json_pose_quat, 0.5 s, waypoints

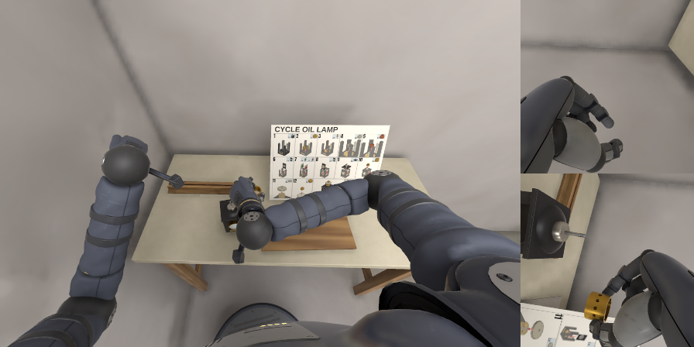R 462 -79 196, 54 -58 -61, 73 68 0, 17, tips 15 24 124, 15 67 126, 7 45 63, -10 42 56, -22 41 51. L 557 256 297, 24 66 -71, -97 24 -10, 6, tips 15 -32 124, 15 -63 125, 6 -43 74, -10 -41 66, -22 -39 59. Camera 124 -18 707, 61 -14 -78, -22 -97 0
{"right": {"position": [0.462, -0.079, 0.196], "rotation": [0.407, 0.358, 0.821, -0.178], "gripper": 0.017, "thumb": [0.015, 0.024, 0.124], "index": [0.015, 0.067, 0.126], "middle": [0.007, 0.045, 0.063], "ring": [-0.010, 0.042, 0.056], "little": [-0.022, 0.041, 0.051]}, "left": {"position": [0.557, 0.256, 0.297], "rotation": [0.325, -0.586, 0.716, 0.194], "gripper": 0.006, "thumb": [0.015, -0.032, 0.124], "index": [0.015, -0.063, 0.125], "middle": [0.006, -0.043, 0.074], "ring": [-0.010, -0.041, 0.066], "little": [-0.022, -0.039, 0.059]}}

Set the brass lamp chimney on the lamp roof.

{"right": {"position": [0.470, 0.004, 0.182], "rotation": [0.407, 0.359, 0.821, -0.178], "gripper": 0.002, "thumb": [0.016, 0.034, 0.122], "index": [0.016, 0.057, 0.123], "middle": [0.007, 0.044, 0.063], "ring": [-0.011, 0.044, 0.055]}, "left": {"position": [0.557, 0.257, 0.297], "rotation": [0.326, -0.585, 0.717, 0.194], "index": [0.015, -0.062, 0.125], "ring": [-0.010, -0.041, 0.065]}}
